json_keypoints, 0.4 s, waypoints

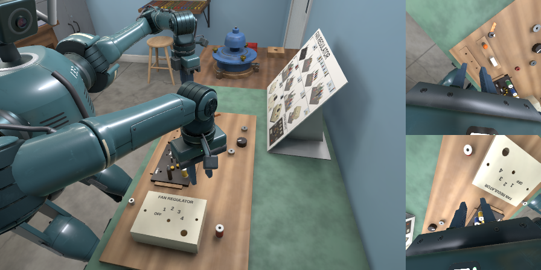R 471 -67 108, 0 1 -100, -76 -65 -1, 32. L 353 280 142, 0 -1 -100, 68 -73 1, 30. Base. Camera 560 -424 548, -17 74 -65, 98 20 -3
{"right": {"points": [470.5, -67.8, 228.0, 490.6, -49.8, 108.3, 451.0, -83.3, 107.8]}, "left": {"points": [352.6, 281.4, 261.9, 369.7, 261.8, 142.1, 335.7, 298.6, 141.7]}, "base": [0.0, 0.0, 0.000]}

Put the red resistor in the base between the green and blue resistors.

{"right": {"points": [530.0, -153.0, 190.1, 550.1, -136.0, 70.2, 510.4, -169.5, 70.0]}, "left": {"points": [352.7, 281.4, 262.0, 369.7, 261.9, 142.1, 335.7, 298.7, 141.8]}, "base": [-0.2, 0.0, 0.000]}
